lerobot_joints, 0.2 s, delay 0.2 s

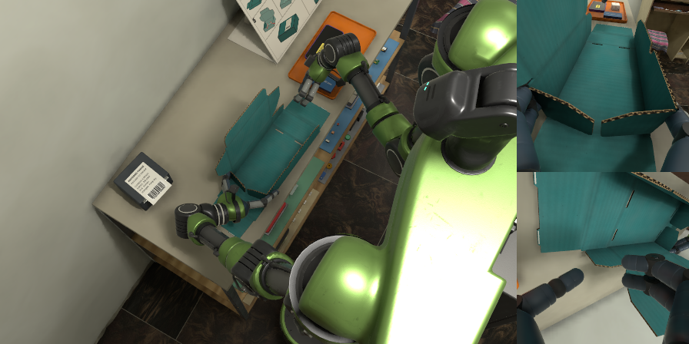R joints 32 -3 96 12 -71 -132, 464 -333 884, 24 61 -76, -36 78 51, 40, tips 0 -29 129, 12 28 131, -12 28 131. L joints -9 20 36 57 -104 -27, 448 -51 842, 5 -91 -41, -100 -5 -1, 126, tips 0 74 142, 12 -73 144, -12 -73 144. Torso joints 748. Base. Camera 83 360 2325, 23 -28 -93, -84 -54 -5
{"right_j1.pos": 32.3, "right_j2.pos": -3.3, "right_j3.pos": 95.6, "right_j4.pos": 11.8, "right_j5.pos": -70.6, "right_j6.pos": -132.4, "right_grip.pos": 31, "right_thumb_x.pos": 0.0, "right_thumb_y.pos": -29.0, "right_thumb_z.pos": 129.3, "right_index_x.pos": 11.5, "right_index_y.pos": 27.6, "right_index_z.pos": 130.7, "right_middle_x.pos": -11.5, "right_middle_y.pos": 27.6, "right_middle_z.pos": 130.7, "left_j1.pos": -8.5, "left_j2.pos": 20.4, "left_j3.pos": 36.5, "left_j4.pos": 56.7, "left_j5.pos": -103.9, "left_j6.pos": -26.9, "left_grip.pos": 100, "left_thumb_x.pos": 0.0, "left_thumb_y.pos": 74.3, "left_thumb_z.pos": 142.2, "left_index_x.pos": 11.5, "left_index_y.pos": -72.6, "left_index_z.pos": 143.7, "left_middle_x.pos": -11.5, "left_middle_y.pos": -73.2, "left_middle_z.pos": 143.8, "t1.pos": 748.3, "forward.pos": 0.0, "left.pos": 0.0, "turn_left.pos": 0.0}

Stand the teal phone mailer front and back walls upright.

{"right_j1.pos": 32.2, "right_j2.pos": -3.3, "right_j3.pos": 95.6, "right_j4.pos": 11.5, "right_j5.pos": -70.6, "right_j6.pos": -132.3, "right_grip.pos": 32, "right_thumb_x.pos": 0.0, "right_thumb_y.pos": -29.3, "right_thumb_z.pos": 129.4, "right_index_x.pos": 11.5, "right_index_y.pos": 28.0, "right_index_z.pos": 130.8, "right_middle_x.pos": -11.5, "right_middle_y.pos": 28.0, "right_middle_z.pos": 130.8, "left_j1.pos": -1.6, "left_j2.pos": 17.0, "left_j3.pos": 41.2, "left_j4.pos": 53.2, "left_j5.pos": -108.6, "left_j6.pos": -28.0, "left_grip.pos": 92, "left_thumb_x.pos": 0.0, "left_thumb_y.pos": 39.5, "left_thumb_z.pos": 148.2, "left_index_x.pos": 11.5, "left_index_y.pos": -44.5, "left_index_z.pos": 149.7, "left_middle_x.pos": -11.5, "left_middle_y.pos": -24.1, "left_middle_z.pos": 147.9, "t1.pos": 748.0, "forward.pos": 0.0, "left.pos": 0.1, "turn_left.pos": 0.0}
